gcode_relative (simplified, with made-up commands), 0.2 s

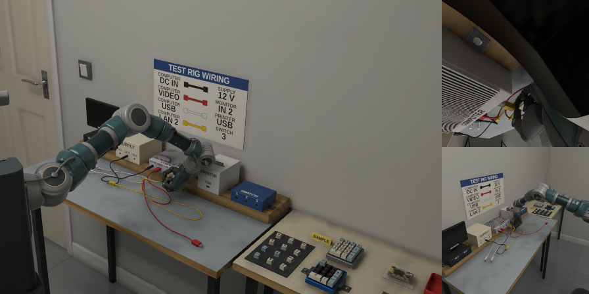R 299 -647 61, 86 47 -19, -30 17 -94, 0, tips 14 42 105, 19 55 108, 7 45 63, -10 42 57, -22 41 51. Base. Camera -1132 157 903, 73 -55 -39, -58 -81 5

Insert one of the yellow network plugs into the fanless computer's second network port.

G91 G1 X3.3 Y-8.7 Z-0.6 A0.2 B0.2 C-0.2 S0.5
